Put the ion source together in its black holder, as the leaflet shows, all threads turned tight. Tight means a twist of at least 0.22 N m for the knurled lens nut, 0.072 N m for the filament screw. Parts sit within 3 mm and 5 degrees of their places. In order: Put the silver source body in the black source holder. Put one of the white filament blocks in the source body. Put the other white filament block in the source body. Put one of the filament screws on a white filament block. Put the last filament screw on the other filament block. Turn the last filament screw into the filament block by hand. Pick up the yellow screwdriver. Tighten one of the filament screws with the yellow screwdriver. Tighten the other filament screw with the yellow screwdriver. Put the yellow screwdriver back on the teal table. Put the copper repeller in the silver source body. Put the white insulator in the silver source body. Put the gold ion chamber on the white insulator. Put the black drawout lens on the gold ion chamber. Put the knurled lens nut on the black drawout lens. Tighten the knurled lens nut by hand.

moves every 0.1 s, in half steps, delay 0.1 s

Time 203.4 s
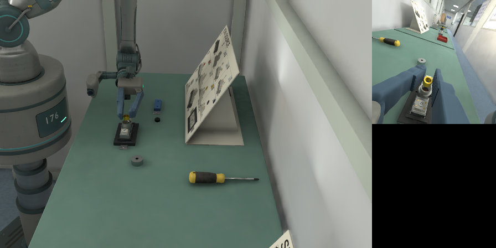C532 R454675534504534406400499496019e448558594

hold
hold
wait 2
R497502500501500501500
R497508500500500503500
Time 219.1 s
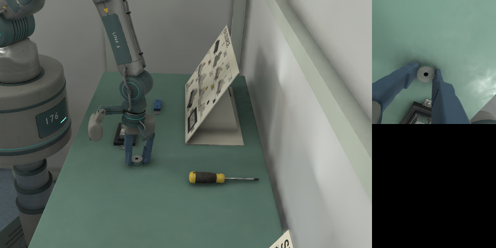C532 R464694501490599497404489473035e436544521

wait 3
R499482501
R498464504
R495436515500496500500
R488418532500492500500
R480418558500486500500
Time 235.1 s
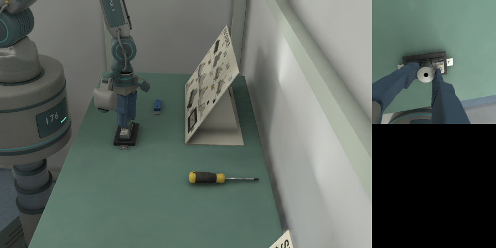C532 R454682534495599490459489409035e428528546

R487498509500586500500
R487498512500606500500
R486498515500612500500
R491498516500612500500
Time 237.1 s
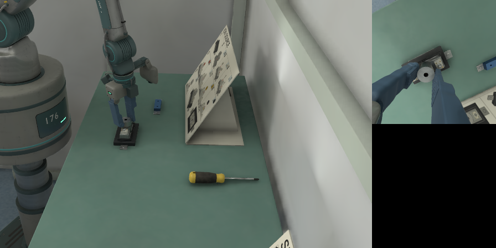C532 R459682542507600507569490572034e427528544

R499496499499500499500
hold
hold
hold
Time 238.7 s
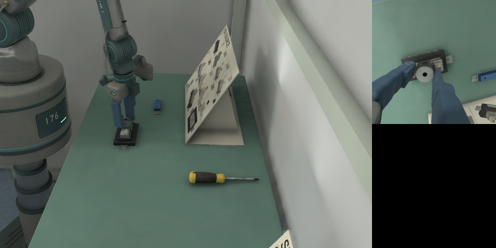C532 R458682543503600509531490594042e427528544

R477498502500388500500
R476498497500388500500
R478498493501388501500
R481498490501388501500
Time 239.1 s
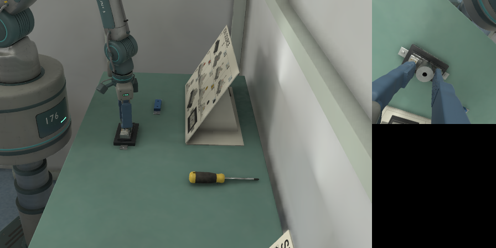C532 R454682543497599510464490593042e427528544

R482498486499388501500
R485498484497388500500
R490498482500388500500
R494498481500388500500
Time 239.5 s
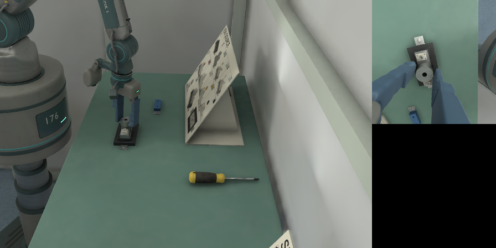C532 R451682540491599504408490539042e428528545

R497498479499388501500
R500498482497388500500
R505498482499388499500
R509498484499388499500
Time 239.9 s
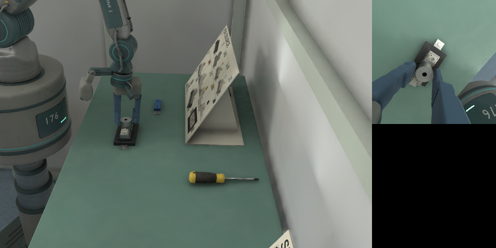C532 R451682537490599496408490462042e428528545

R511498485500392500500
R510498491499412501500
R507498496499438499460
R504498499499468499460
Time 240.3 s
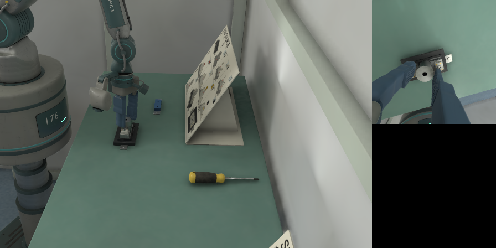C532 R454682534495599491457490410041e428528546

R500496500499490499460
hold
hold
hold
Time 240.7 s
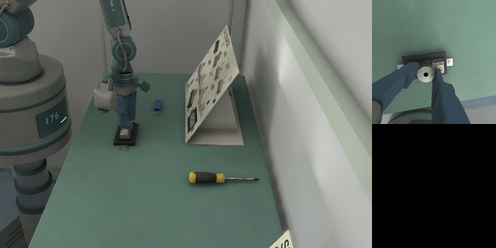C532 R454683534496599490462489408035e428528546

R497496500500504500500
R496496501500520500500
R491496502500544500500
R487496506501574499500
R485496510501598499500
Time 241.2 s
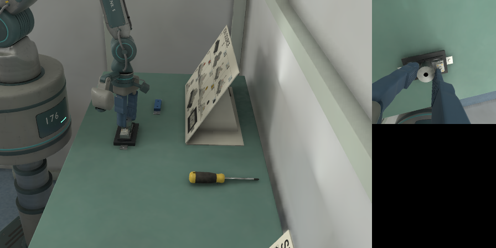C532 R454683534494599491449489415035e428528546

R488496513500610500500
R489498515501612501500
R493498517501614499500
R496496517501614499500
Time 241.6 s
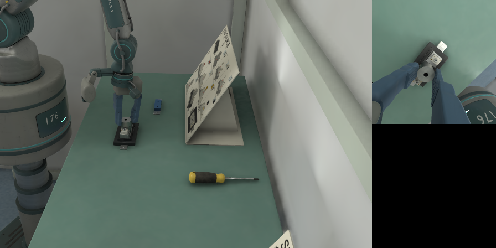C532 R452683537490599496405489470035e429528546

R500496518500614500500
R505498517501612501500
R508498515501612499500
R511496512500612497500
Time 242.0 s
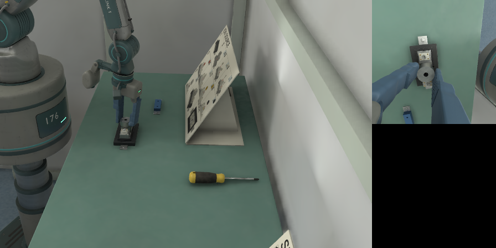C532 R452683541490599504412489547035e429529545

R512496511500614497500
R515496508501614499500
R517496504501612499500
R516498499500612500500
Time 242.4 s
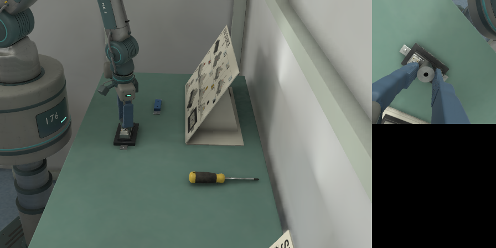C532 R455683543497599510472489595035e428528544

R516496497499612499500
R513496494499608499500
R510496494499588499500
R506496495500562500500
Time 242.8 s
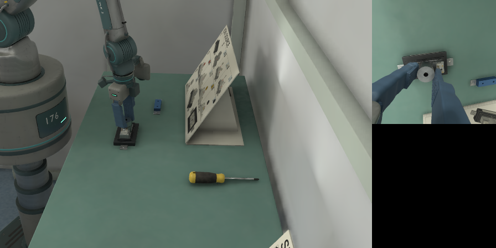C532 R458683543505599509548490587035e428528544

R502496496500532500500
hold
hold
hold
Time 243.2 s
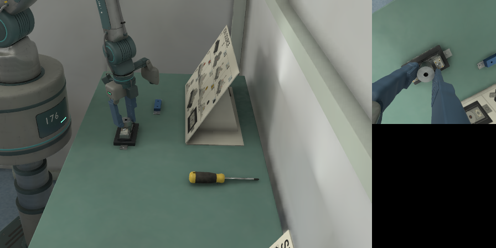C532 R460683542507599508571489570035e427528544

R497496500499500499510
R497496500499500499507
hold
hold
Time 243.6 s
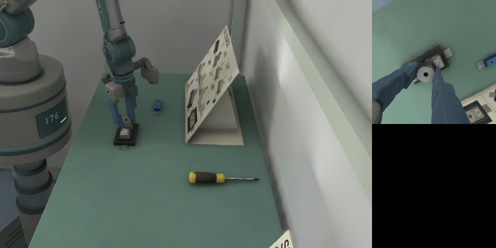C532 R460683542508599507571489570041e427528544

hold
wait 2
R499500501
R498500504500490500500
R495498507500470500500
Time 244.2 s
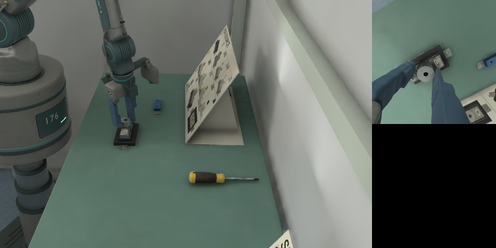C532 R460683542508599507571489570042e427528544

R490498506500442500500
R484498506500414500500
R480498507500396500500
R477498504500388500500
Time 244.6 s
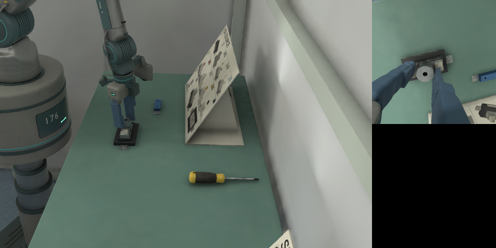C532 R458683543505599509540490591042e427528544

R476498500500388500500
R478498496499388501500
R479498492499388501500
R482498489499388501500
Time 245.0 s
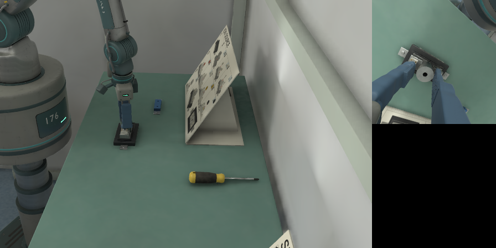C532 R454682543497599510464490593042e428528544

R484500485500388500500
R487498482500388500500
R491498481499388501500
R495498480499388501500
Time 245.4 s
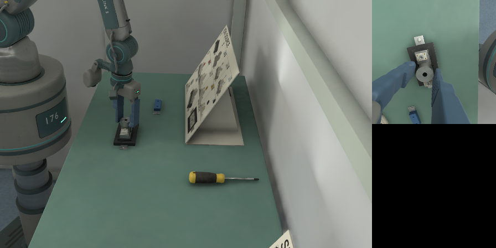C532 R451683540491599505408490539042e428528544

R500498482499388501500
R502498482499388499500
R507498483499388499500
R509498484499388499500
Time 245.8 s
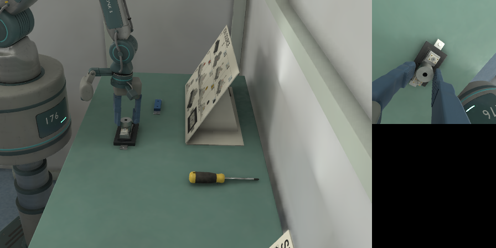C532 R451683536490599497408490462042e428528545

R512498487497402500500
R509496492497426500500
R506496497500454500460
R503496500500480500460
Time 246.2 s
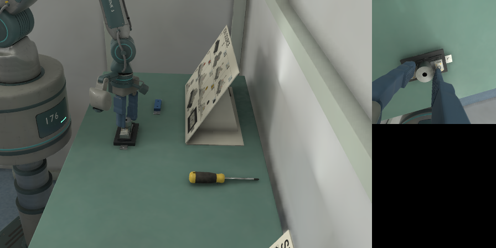C532 R454683534495599491453489412042e428528546

R500498500500496500460
hold
hold
R497498500500500500462
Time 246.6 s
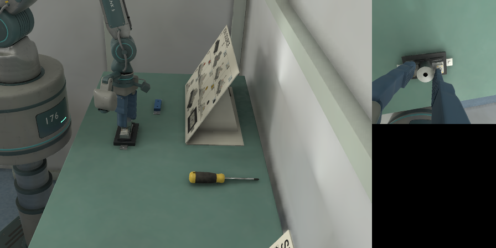C532 R454683534495599490462489408038e428528546

R497498500
hold
hold
hold
R496498501501512499500
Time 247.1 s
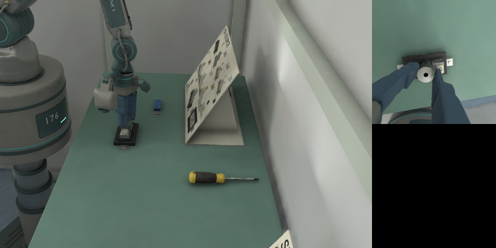C532 R454683534495599490462489408035e428528546

R493498501501530499500
R488498505501558499500
R487498509500586500500
R487498512500606500500
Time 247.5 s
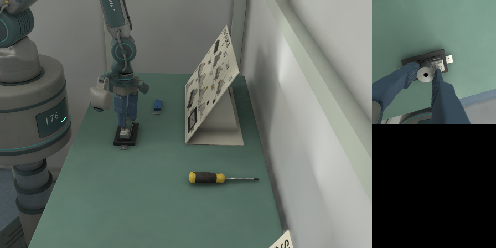C532 R453683535494599491444490418035e428528546

R488498516500612500500
R491498516501612499500
R495498518501612499500
R498498518501612499500
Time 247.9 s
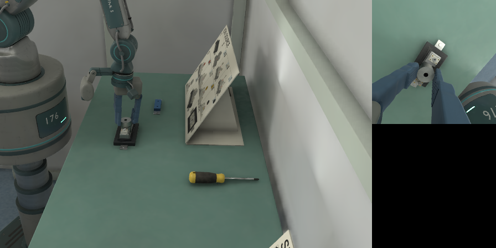C532 R451683537490599497403490480035e428528546

R503498519501612501500
R505498517503612500500
R509498516501612499500
R511498512501612499500
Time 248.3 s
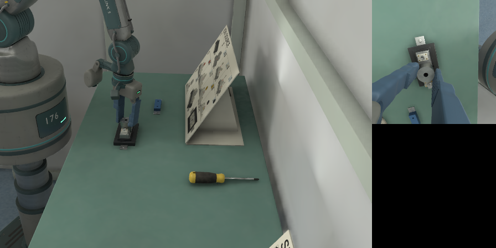C532 R452683541491599506417489555035e428529544

R514498509500612500500
R515498505500612500500
R517498501499612499500
R517498498500612497500
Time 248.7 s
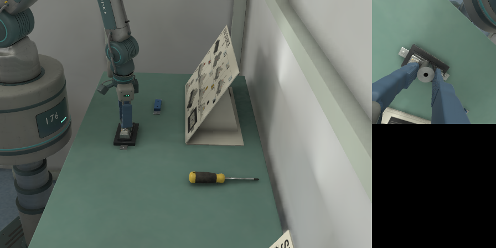C532 R455683543497599510482489598035e428528544

R516498494500612497500
R513498494499598499500
R509498492500576500500
R504498496500546500500
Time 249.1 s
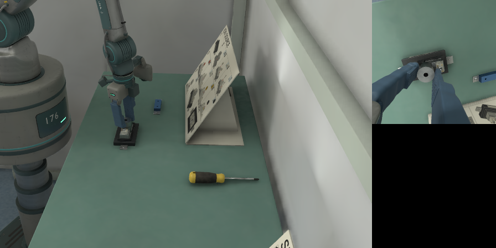C532 R459683543506599509554490583035e428528544

R500498497500520500500
hold
R499498499499500499500
hold
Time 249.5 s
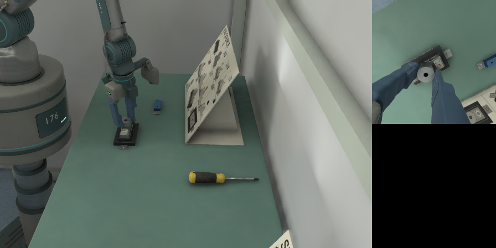C532 R459683542507599507571490570035e428528544

hold
R499498499500500500510
R499498499500500500507
hold
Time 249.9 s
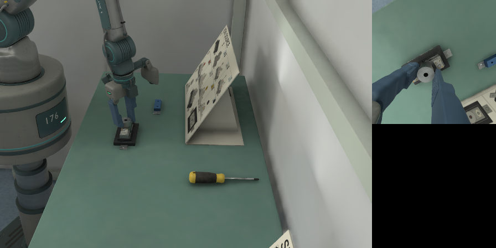C532 R459683542507599507571490570035e427528544

hold
hold
R497498503
R497498503500496500500
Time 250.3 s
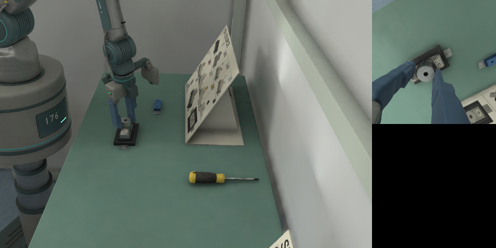C532 R460683542507599507571490570042e427528544

R497498505500480500500
R494498505500458500500
R488498508500426500500
R483498508500402500500
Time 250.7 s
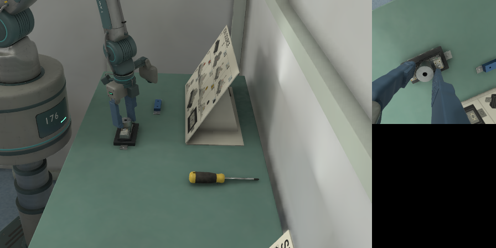C532 R459683543506600508560490579042e428528544

R478498506500390500500
R476498503500388500500
R476498497501388501500
R478498493501388501500
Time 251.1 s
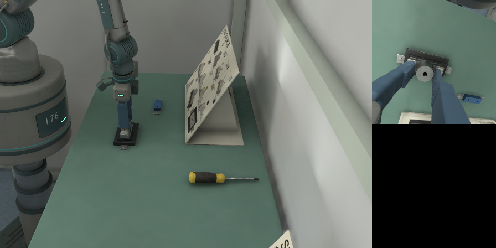C532 R456683544500600510492490599042e428528544

R481500490500388500500
R482500486500388500500
R485498484499388501500
R490498482499388501500
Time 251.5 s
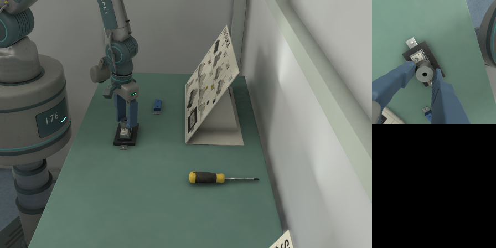C532 R452683542492599507424489564042e428529544

R492498483497388500500
R497498481499388499500
R501496480500388500500
R504496480499388501500
